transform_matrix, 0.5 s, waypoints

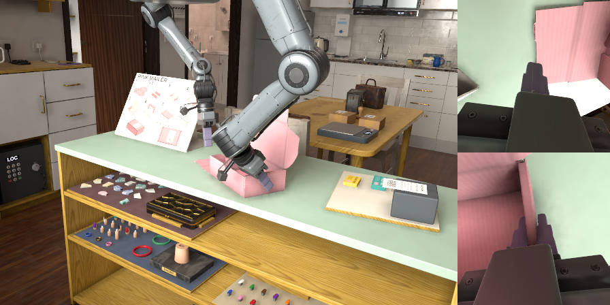R 268 -106 31, 64 -2 -77, 2 -100 4, 14. L 256 280 59, 1 -21 -98, -20 -96 20, 0. Base. Camera -425 -1088 509, 47 83 -30, 88 -48 4
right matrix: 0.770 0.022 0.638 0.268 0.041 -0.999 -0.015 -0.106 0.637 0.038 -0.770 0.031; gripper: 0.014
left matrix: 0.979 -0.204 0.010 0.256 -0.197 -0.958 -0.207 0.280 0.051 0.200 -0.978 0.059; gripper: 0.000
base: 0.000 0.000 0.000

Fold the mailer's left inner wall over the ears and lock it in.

right matrix: 0.765 0.021 0.644 0.269 0.058 -0.998 -0.036 -0.109 0.642 0.065 -0.764 0.022; gripper: 0.000
left matrix: 1.000 0.016 0.004 0.259 0.016 -1.000 -0.008 0.281 0.003 0.008 -1.000 0.023
